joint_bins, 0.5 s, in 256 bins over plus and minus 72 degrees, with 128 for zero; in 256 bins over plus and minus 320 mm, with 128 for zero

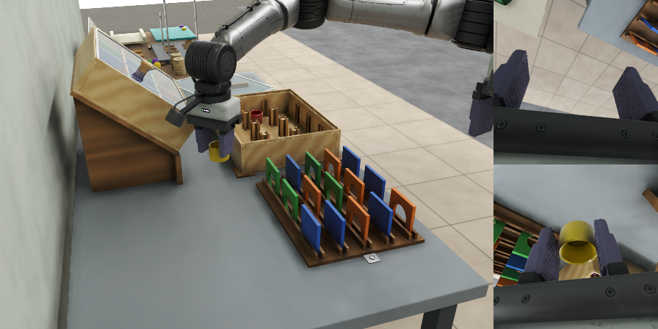R joints 102 47 -114 75 102 -77 -5, 617 -379 929, 0 -1 -100, 50 -87 1, 40. L joints 104 34 -85 114 106 -97 81, 436 107 1082, 0 0 -100, 0 -100 0, 94. Torso joints 267. Base. Camera 1001 388 1330, -45 -76 -46, -85 52 -2

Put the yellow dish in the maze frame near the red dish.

140 165 121 161 118 125 126 2 128 128 128 128 128 128 128 255 127 128 128 128
